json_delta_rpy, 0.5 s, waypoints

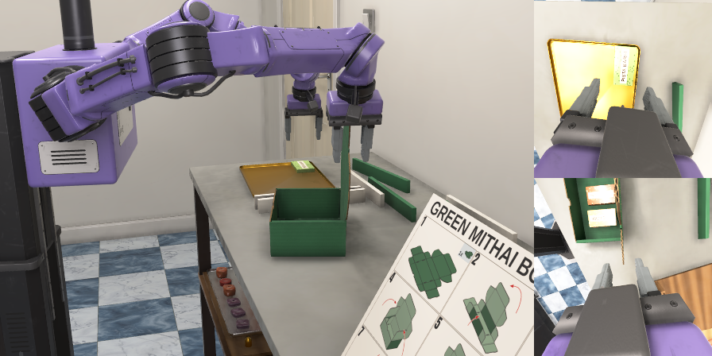R 575 -188 235, 1 31 -95, 100 -1 0, 43. L 566 529 117, 0 25 -97, 100 -2 -1, 79. Base. Camera 347 -1395 539, 5 96 -27, 100 -6 -3

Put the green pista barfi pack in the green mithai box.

{"right": {"position": {"x": 0.3, "y": -0.2, "z": 0.0}, "rotation": {"roll": -0.3, "pitch": 0.3, "yaw": -0.1}}, "left": {"position": {"x": 2.0, "y": 34.8, "z": 0.1}, "rotation": {"roll": 0.6, "pitch": -0.4, "yaw": 5.7}}}
